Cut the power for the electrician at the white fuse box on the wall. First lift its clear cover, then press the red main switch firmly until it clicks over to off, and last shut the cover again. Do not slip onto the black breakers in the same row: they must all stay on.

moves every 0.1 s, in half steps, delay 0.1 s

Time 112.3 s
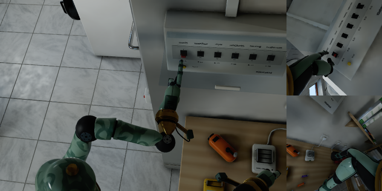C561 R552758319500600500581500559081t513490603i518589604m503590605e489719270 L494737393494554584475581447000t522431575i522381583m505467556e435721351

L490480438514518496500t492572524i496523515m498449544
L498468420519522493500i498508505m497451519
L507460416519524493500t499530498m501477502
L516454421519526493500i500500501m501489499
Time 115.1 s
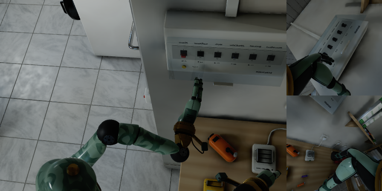C561 R552758319500600500581500559081t513490603i518589604m503590605e489719270 L512752392508546589470586458081t513510603i518411604m503410606e448732352

L497502510
hold
L496500505
L496502505
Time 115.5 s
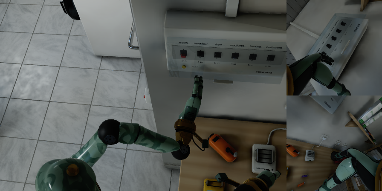C561 R552758318500600500581500559081t513490603i518589604m503590605e489719270 L512752393508545589470586459081t513510603i518411604m503411606e448732353

hold
L496502505m500499500
hold
L496502507
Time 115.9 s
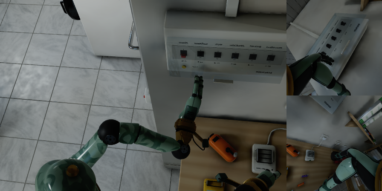C561 R552758318500600500581500559081t513490603i518589604m503590605e489719270 L512753394508545589470586459081t513510603i518411604m503412605e448733353

L495502509m501498499
L495504509
L494508498
L489512482m500497500
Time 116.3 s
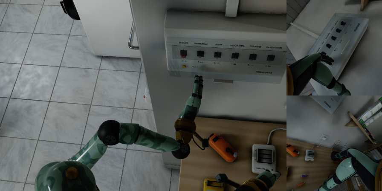C561 R551758318500600500581500559081t513490603i518589604m503590605e490719270 L512753394508545589470586459081t513510603i518411604m504411605e448733354

L483516453
L478518428m500500501
L477520418e514494460
L479520420e515492450
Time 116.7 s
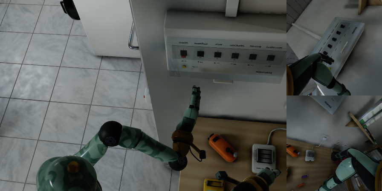C561 R552758319500600500581500559081t513490603i518589604m503590605e489719270 L509757384508545589470586459081t513510603i518411604m504409605e449732350

L482516438m500501500e512498460
L487512460
L492508485
hold
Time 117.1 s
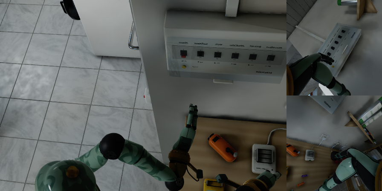C561 R552758318500600500581500559081t513490603i518589604m503590605e489719270 L506760372508545589470586459081t513510603i518411604m504410605e451730342

hold
L496500499
hold
hold
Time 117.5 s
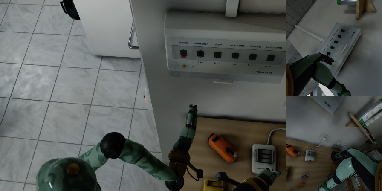C561 R552758319500600500581500559081t513490603i518589604m503590605e489719270 L506760372508546589470586459081t513510603i518411604m504410605e451730342

hold
hold
hold
hold
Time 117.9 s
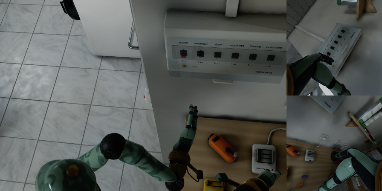C561 R552758318500600500581500559081t513490603i518589604m503590605e489719270 L506760372508545589470586459081t513510603i518411604m504410605e451730342

hold
hold
hold
hold
hold
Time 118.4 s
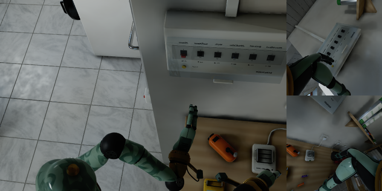C561 R552758318500600500581500559081t513490603i518589604m503590605e489719270 L506760372508545589470586459081t513510603i518411604m504410605e451730342

hold
hold
hold
hold
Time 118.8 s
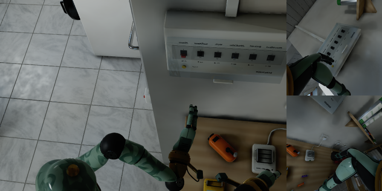C561 R552758318500600500581500559081t513490603i518589604m503590605e489719270 L506760372508545589470586459081t513510603i518411604m504410605e451730342

done
